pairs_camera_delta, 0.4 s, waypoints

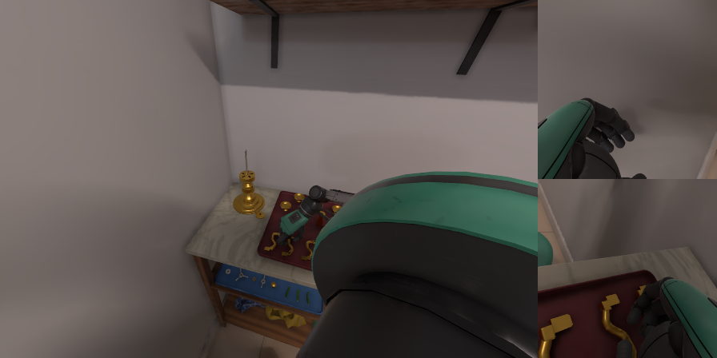R 81 241 677, 0 82 57, -93 20 -29, 9, tips 17 30 106, 18 65 108, 6 43 75, -10 40 66, -22 39 60. L -355 543 290, -2 85 53, 68 40 -61, 39, tips 15 -20 124, 21 -74 125, 4 -74 126, -12 -75 122, -28 -76 109. Base. Head -46 34. Camera 603, 1 -82 -57

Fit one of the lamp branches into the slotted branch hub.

R: position x=+0 y=+18 z=+5 rotation rx=+0.0 ry=-0.3 rz=+0.4 grip=+1 thumb thumb_x=+0 thumb_y=+0 thumb_z=+0 index index_x=+0 index_y=+0 index_z=+0 middle middle_x=+0 middle_y=+0 middle_z=+0 ring ring_x=+1 ring_y=+0 ring_z=+0 little little_x=+0 little_y=+0 little_z=+0 | L: position x=+0 y=+0 z=+0 thumb thumb_x=+0 thumb_y=+0 thumb_z=+0 index index_x=+0 index_y=+0 index_z=+0 middle middle_x=+0 middle_y=+0 middle_z=+0 ring ring_x=+0 ring_y=+0 ring_z=+0 little little_x=+0 little_y=+0 little_z=+0 | base forward=+0 left=+0 turn_left=+0.0
